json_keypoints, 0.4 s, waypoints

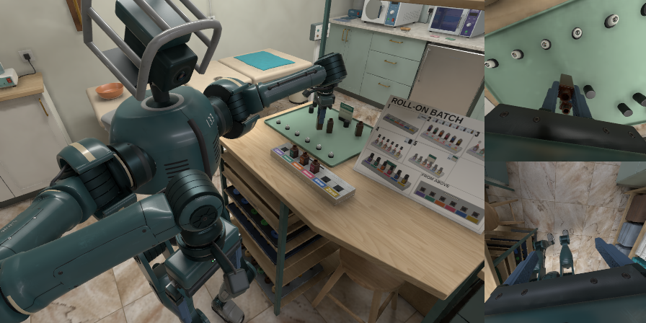R 366 -199 232, 0 0 -100, 0 -100 0, 110. L 127 713 84, 0 -1 -100, -65 76 0, 25. Base. Camera 580 -348 685, -53 60 -60, 77 64 -4
{"right": {"points": [365.8, -198.8, 352.0, 365.7, -133.9, 232.0, 365.7, -263.9, 232.0]}, "left": {"points": [127.3, 713.9, 204.5, 112.3, 730.2, 84.4, 141.6, 696.3, 84.5]}, "base": [0.0, 0.0, 0.000]}

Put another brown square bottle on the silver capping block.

{"right": {"points": [365.8, -199.4, 351.8, 365.7, -134.4, 231.8, 365.7, -264.4, 231.8]}, "left": {"points": [177.9, 645.8, 236.0, 179.2, 654.5, 115.9, 175.9, 634.8, 116.1]}, "base": [-0.5, 0.0, 0.000]}
